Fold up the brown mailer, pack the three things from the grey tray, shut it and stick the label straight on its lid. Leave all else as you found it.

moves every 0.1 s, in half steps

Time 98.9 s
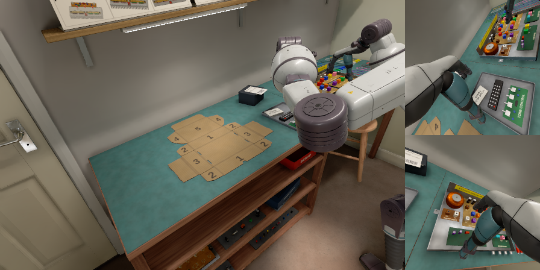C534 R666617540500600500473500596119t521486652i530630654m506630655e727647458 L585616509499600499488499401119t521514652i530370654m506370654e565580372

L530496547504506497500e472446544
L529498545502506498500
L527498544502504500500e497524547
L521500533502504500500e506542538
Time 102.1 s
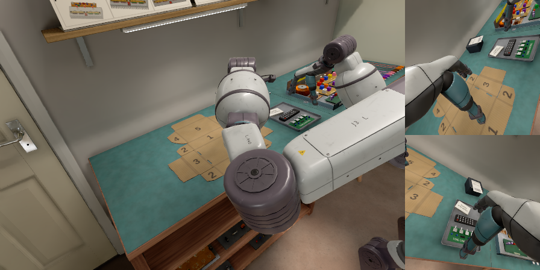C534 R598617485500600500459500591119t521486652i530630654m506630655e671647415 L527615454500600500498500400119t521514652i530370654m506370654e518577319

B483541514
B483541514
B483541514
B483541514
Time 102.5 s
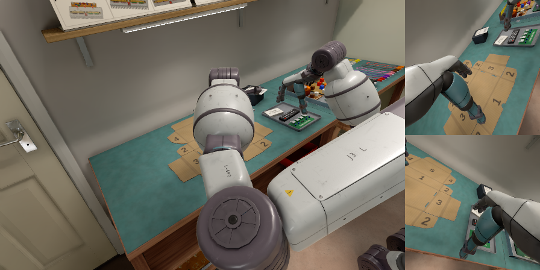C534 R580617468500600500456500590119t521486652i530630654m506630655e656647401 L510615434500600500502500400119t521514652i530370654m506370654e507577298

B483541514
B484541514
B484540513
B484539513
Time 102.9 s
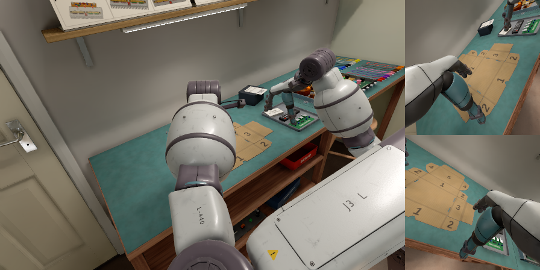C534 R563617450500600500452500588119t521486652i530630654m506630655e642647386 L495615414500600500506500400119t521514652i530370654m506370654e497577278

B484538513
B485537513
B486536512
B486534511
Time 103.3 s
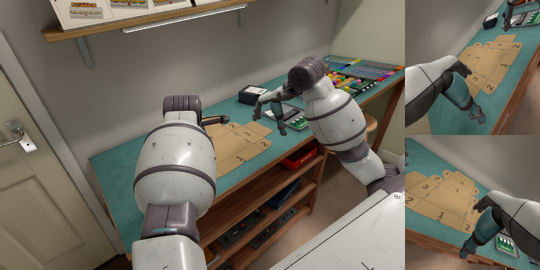C534 R548617433500600500449500586119t521486652i530630654m506630655e629647372 L481615395500600500510500401119t521514652i530370654m506370654e488577259

B486533511
B487531510
B488530510
B489528509
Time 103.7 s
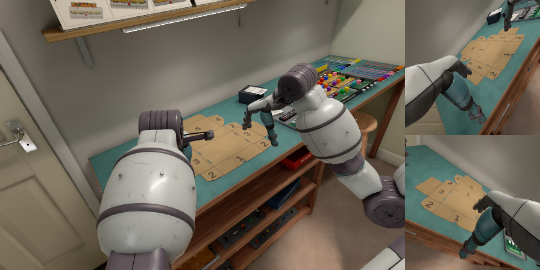C534 R536617419500600500446500584119t521486652i530630654m506630655e619647360 L471615378500600500513500401119t521514652i530370654m506370654e482577242

B490526509
B491523508
B491521507
B492519506
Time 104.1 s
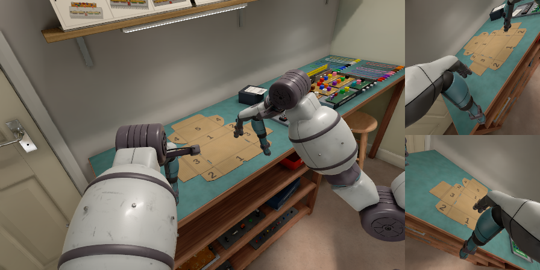C534 R528617408500600500444500583119t521486652i530630654m506630655e611647351 L463615366500600500515500401119t521514652i530370654m506370654e477577230

B493517506
B494515505
B495513504
B496510503
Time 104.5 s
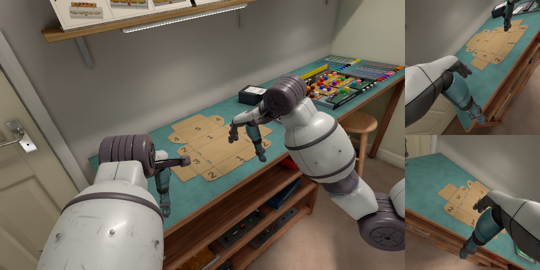C534 R522617401500600500443500582119t521486652i530630654m506630655e607647345 L459615358500600500517500401119t521514652i530370654m506370654e474577222

B497507503
B498504502
hold
hold
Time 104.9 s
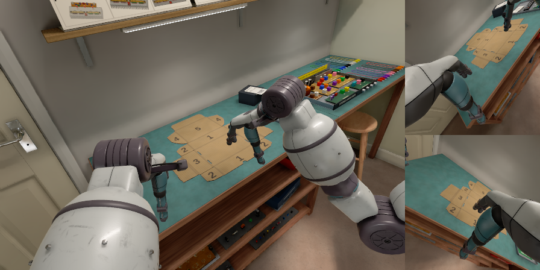C534 R521617399500600500443500582119t521486652i530630654m506630655e605647343 L458615356500600500517500401119t521514652i530370654m506370654e473577219

hold
hold
hold
hold
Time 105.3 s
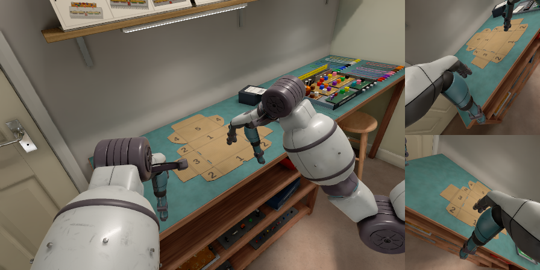C534 R521617400500600500443500582119t521486652i530630654m506630655e605647343 L458615356500600500517500401119t521514652i530370654m506370654e473577219

R500512500e494508481 L500512500e498500498
R502532500e483522456 L502532500498500498500e493504495
R502548498498500498500e477536446 L502548498e491512496
R500546498e474536450 L498546498e491514494
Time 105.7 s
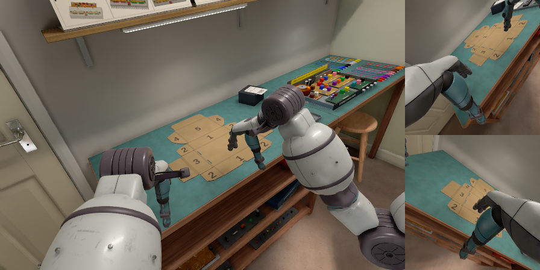C534 R522625399500600498443502582119t521486652i530630654m506630655e603651335 L458623356501600498517498401119t521514652i530370654m506370654e472579218

R498532500502500500500e478534472 L498534500502500502500e491508494
R498518502e486526493 L500518502e493498495
R500502502502500502500e495512503 L500500502e495490497
hold
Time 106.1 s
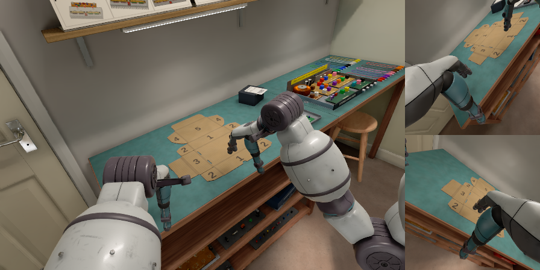C534 R521628400500600500443500582119t521486652i530630654m506630655e599656332 L458626357500600500517500401119t521514652i530370654m506370654e470579217

R500500500
hold
hold
R496502521500492500500e510506539 L501502524502506500500e501550526
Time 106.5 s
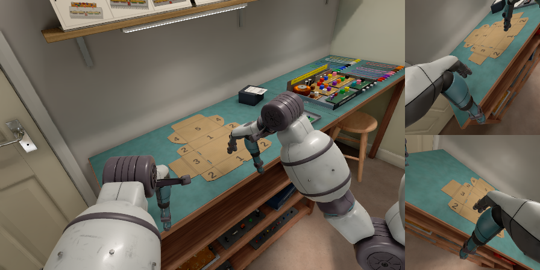C534 R521628400500600500442500582119t521486652i530630654m506630655e600656332 L457626357500600500517500401119t521514652i530370654m506370654e470579218

R492502542500482502500e519510582 L504502550504514499500e497584556
R489504566501474504500e532512616 L505506575504520499500
R486504574501470504500e541506634 L505506585502524500500
R488500580499466506500e553498651 L506504593504526499500
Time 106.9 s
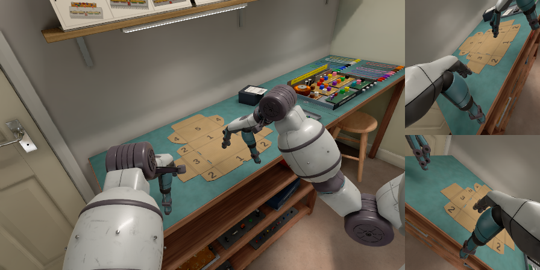C534 R518628413498600501428498569119t521486652i530630654m506630655e605658354 L459627372501600502501502400119t521514652i530370654m506370654e469596232

R488500584499464506500e565488660 L508502598504528499500
R489500588499462506500e573478659 L508504602506530499500
R490502592500460508500e572468647 L509504604506532499500
R492502591500460508500e572460634 L506506603505530497500
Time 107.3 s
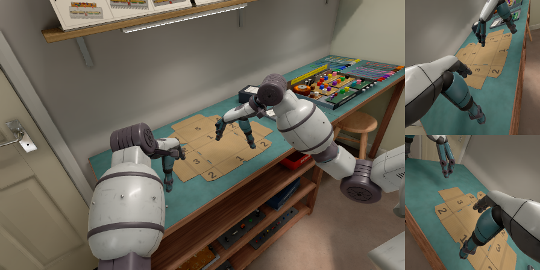C534 R516629431495600501411495546119t521486652i530630654m506630655e619653386 L460628394503600505479506402119t521514652i530370654m506370654e468608257

R493500589500460508500e570452627 L506504603506530499500
R493498587500460508500e569442621 L506504601506530499500e513532626
R497502586498460509500e560440606 L506504599506530499500
R499502588498462509500e538446578 L506504599506530499500
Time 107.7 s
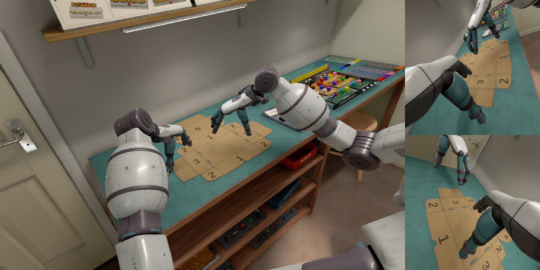C534 R514629449492600499402492519119t521486652i530630654m506630655e632642412 L462628415507599508458510410119t521514652i530370654m506370654e470614284

R499500588500462508500 L503504597506530499500
R499500586500460508500 L503506595506530499500
R501502586499460506500 L503506595506530499500
R503502587501462506500 L503504595506530499500
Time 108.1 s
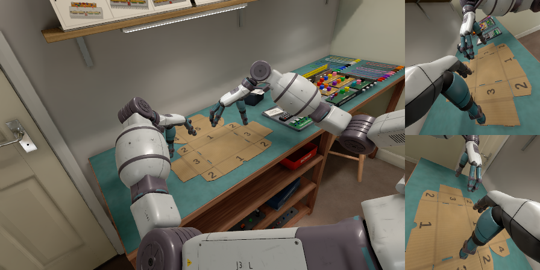C534 R514630466488599496401488490119t521486652i530630654m506630655e632631423 L463630436511599510439514422119t521514652i530370654m506370654e473611309

R508502588501462506500 L503504595506530499500
R510502588501462506500 L500510590506528501500
R507502586501462506500 L500524584504526501500
R508510580503464505500 L500540559502518502500
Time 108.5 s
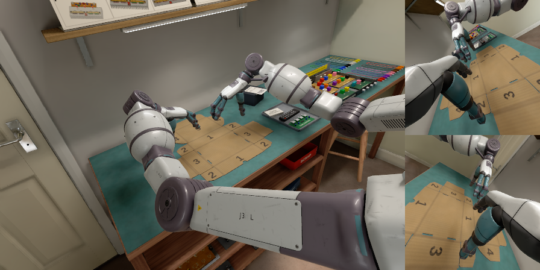C534 R515630484486599492409484463119t521486652i530630654m506630655e627618432 L464633454514598511424518437119t521514652i530370654m506370654e480602334

R509522574503466504500 L500552529502508502500
R509538553503476504500 L497548505
R503548524 L497524496
R501546506502498500500
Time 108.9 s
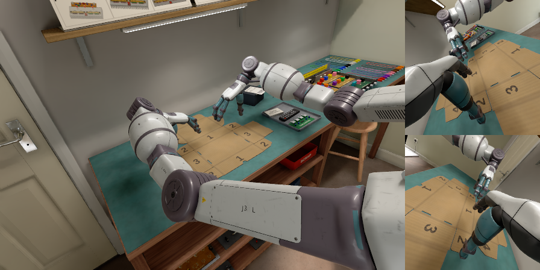C534 R516639493485598491415482450119t521486652i530630654m506630655e620607436 L463641456514598511423518439119t521514652i530370654m506370654e483601339

R500524502
hold
hold
hold
R504510497 L502510500
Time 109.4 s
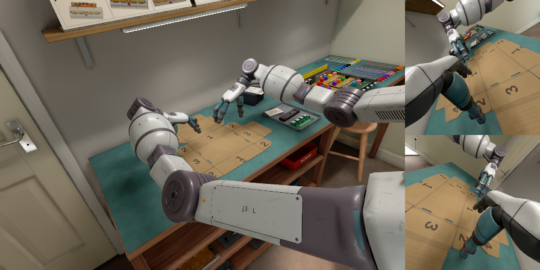C534 R516640494485598491415483450119t521486652i530630654m506630655e620608435 L463640456514598511423518439119t521514652i530370654m506370654e483601339

R509522494500500498500 L504522499
R509536494 L504536501
R505542497 L502542502
R502540498 L500538500
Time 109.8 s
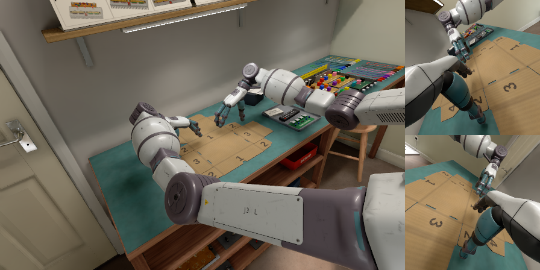C534 R518646493486599491415483450119t521486652i530630654m506630655e621611434 L464646456514598511423518439119t521514652i530370654m506370654e484604339

R500530500 L500530500
R498520500 L500520500
R500518500 L500516498
L498516500
